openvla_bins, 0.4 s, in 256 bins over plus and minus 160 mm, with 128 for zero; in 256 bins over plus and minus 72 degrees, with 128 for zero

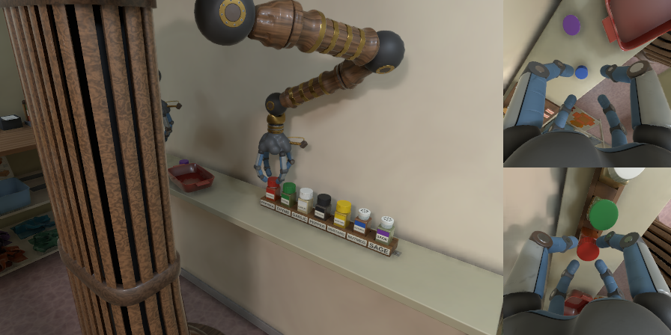R 86 33 1333, -1 92 38, -90 15 -40, 55, tips 0 -37 179, 37 0 179, 0 37 179, -37 0 179. L -447 -151 1639, 0 92 39, 77 25 -59, 75, tips 0 47 179, 47 0 179, 0 -47 179, -47 0 179. Base. Camera 1531, 1 -92 -39

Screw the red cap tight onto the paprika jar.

129 131 129 128 125 126 67 128 130 128 126 128 128 128 126 127 130 128 128 128 128 128 128 128 128 98 128 128 128 128 128 128 128 128 128 128 128 128 128 128 128
